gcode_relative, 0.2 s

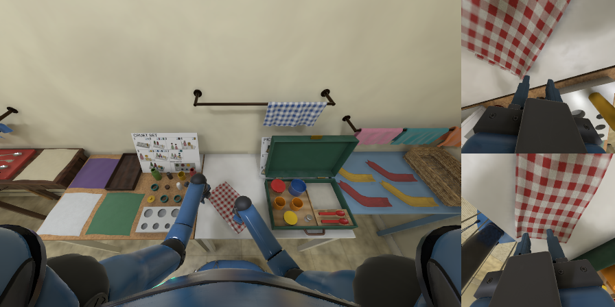R 398 -54 68, 0 0 -100, 87 -49 0, 35. L 515 157 66, 0 0 -100, -87 49 0, 35. Base. Head 0 50. Camera 152 0 961, 62 0 -78, 0 -100 0

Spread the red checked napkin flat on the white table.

T1 G91 G1 X-20.0 Y8.6 Z-3.7 A0.0 B0.0 C-6.9 S35.1
T2 G91 G1 X15.7 Y-4.3 Z-2.7 A0.0 B-0.5 C-6.7 S35.1
